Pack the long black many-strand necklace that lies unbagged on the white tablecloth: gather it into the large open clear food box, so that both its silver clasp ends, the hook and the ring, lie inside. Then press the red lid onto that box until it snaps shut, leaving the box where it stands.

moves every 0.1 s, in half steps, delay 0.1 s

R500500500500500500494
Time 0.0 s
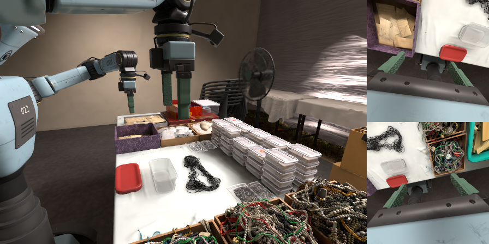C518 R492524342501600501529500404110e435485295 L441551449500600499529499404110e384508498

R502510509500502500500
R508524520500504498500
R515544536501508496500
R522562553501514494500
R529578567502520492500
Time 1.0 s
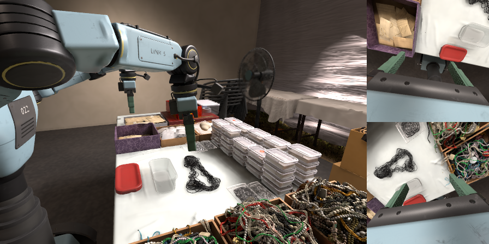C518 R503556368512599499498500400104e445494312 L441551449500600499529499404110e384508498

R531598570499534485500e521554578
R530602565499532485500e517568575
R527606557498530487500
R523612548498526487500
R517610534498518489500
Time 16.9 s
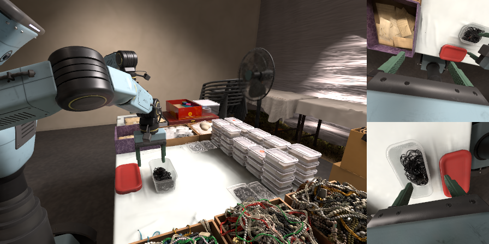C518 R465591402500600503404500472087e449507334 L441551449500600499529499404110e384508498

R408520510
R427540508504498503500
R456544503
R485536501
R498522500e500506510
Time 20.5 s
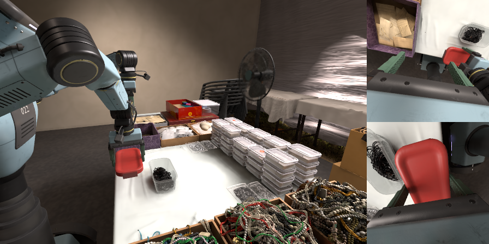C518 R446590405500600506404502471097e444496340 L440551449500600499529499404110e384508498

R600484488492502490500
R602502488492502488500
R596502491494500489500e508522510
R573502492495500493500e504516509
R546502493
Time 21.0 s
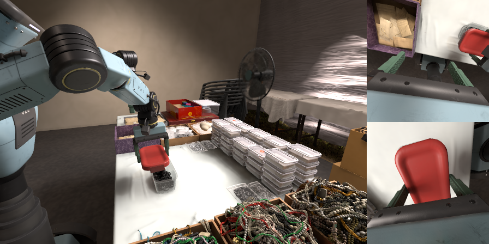C518 R472586402508600499404508472097e445499338 L441551449500600499529499404110e384508498

R523502497
R510500500500500498500
hold
hold
hold
R500518502500502500500
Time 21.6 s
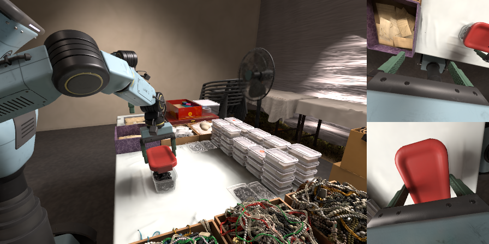C518 R476587401510600498404509472097e446501339 L441551449500600499529499404110e384508498

R497536504498502500500
R497542504
R500536502
R500526500
R500514500
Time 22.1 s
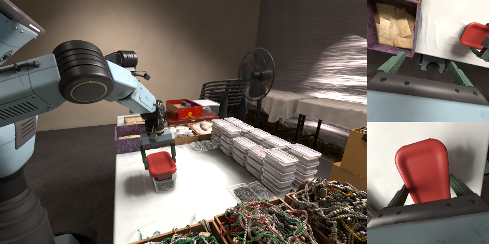C518 R476595402510600497404508473097e447506341 L441551449500600499529499404110e384508498

R504506499
R509502496
R509500494
R509500496
R507500497502500502500e506512491
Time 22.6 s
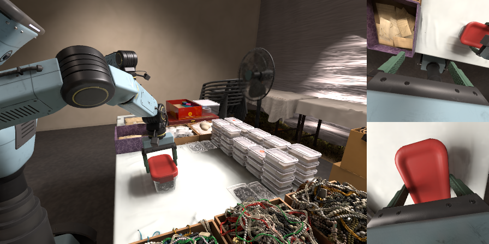C518 R477597401510600498404509473097e448507341 L441551449500600499529499404110e384508498

R505502497501500504500e509518487
R502504498501500506500
R500506500502500509500
R500506500502500511500
R500506498502500509500
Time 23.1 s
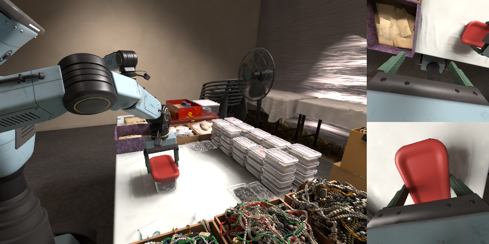C518 R478597400505600499404504473097e449511339 L441551449500600499529499404110e384508498

R500504500501500504500
R500502500
hold
hold
R500508500
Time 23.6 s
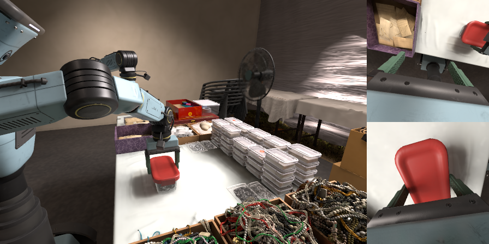C518 R478598400501600500404500473097e450513338 L441551449500600499529499404110e384508498

R500514500
R500516500
R500522500
R500528500
R500530500
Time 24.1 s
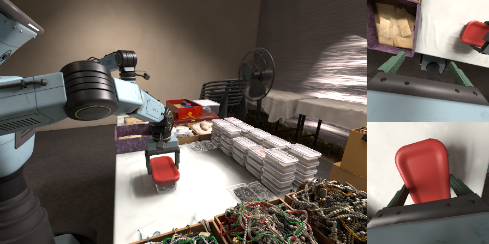C518 R479599400501600500404501473097e450514339 L440551449500600499529499404110e384508498

R500530500
R500528500
R500516500
R500506500
R500504500
hold
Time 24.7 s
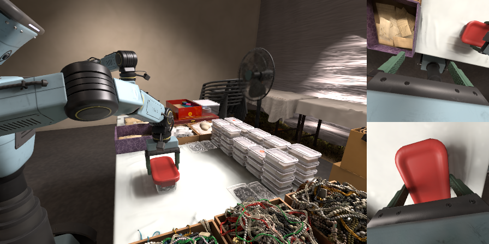C518 R478599400501600500404501473097e450514338 L441551449500600499529499404110e384508498

hold
hold
R500500500
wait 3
R500500500500500500513
hold
hold
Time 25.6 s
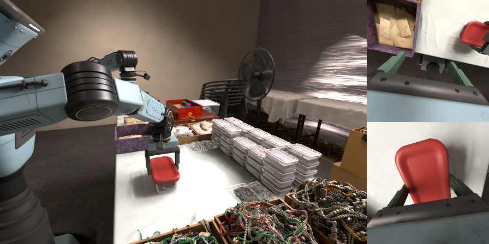C518 R478599400501600500404501473103e450514338 L441551449500600499529499404110e384508498

hold
hold
R500496500
R500486500
R500468500
R500448500
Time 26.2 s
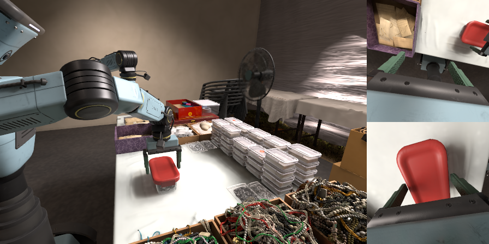C518 R479597400501600500404501473110e450513338 L441551449500600499529499404110e384508498

R500428500
R500418500
R500418500e489458496
R500430500e488462500
R500448502
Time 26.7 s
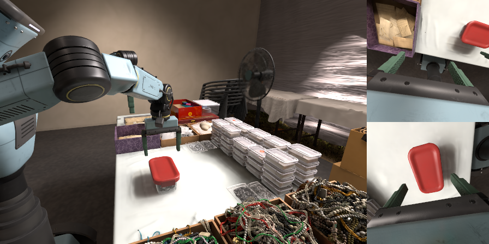C518 R478577400501600500404501473110e448504335 L441551449500600499529499404110e384508498

R500466502
R500486500
hold
hold
hold
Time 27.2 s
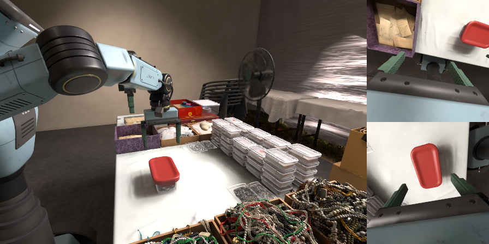C518 R478571400501600500404501473110e446500335 L441551449500600499529499404110e384508498

R500500500
hold
hold
hold
hold
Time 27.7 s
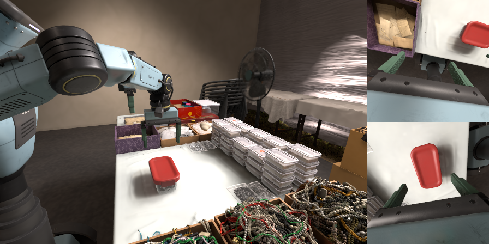C518 R478571400501600500404501473110e446500335 L441551449500600499529499404110e384508498

done
